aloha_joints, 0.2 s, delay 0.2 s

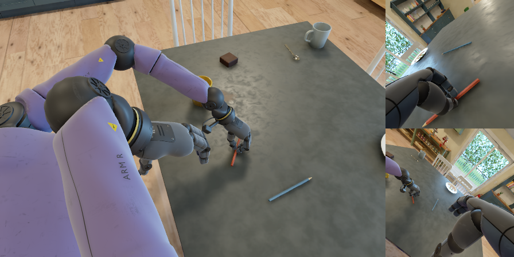R joints 144 11 -81 105 97 -98 95, 413 18 1132, 0 0 -100, 100 0 0, 83, tips 17 -11 104, 26 92 107, 7 92 107. L joints -66 143 49 77 117 -22 -11, 664 241 776, -1 -2 -100, -81 59 0, 0, tips 17 -32 106, 26 -48 106, 7 -48 106. Torso joints 212. Camera 377 -243 1526, 17 62 -76, 95 -30 -2
[-1.157, 2.496, 0.851, 1.352, 2.041, -0.387, -0.185, 0.00, 0.017, -0.032, 0.106, 0.026, -0.048, 0.106, 0.007, -0.048, 0.106, 2.515, 0.190, -1.417, 1.832, 1.689, -1.713, 1.656, 1.00, 0.017, -0.011, 0.104, 0.026, 0.092, 0.107, 0.007, 0.092, 0.107, 0.212]

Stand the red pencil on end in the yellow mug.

[-1.146, 2.496, 0.833, 1.373, 2.026, -0.375, -0.170, 0.00, 0.017, -0.035, 0.105, 0.026, -0.045, 0.106, 0.007, -0.046, 0.107, 2.515, 0.190, -1.417, 1.832, 1.689, -1.713, 1.656, 1.00, 0.017, -0.011, 0.104, 0.026, 0.092, 0.107, 0.007, 0.092, 0.107, 0.212]
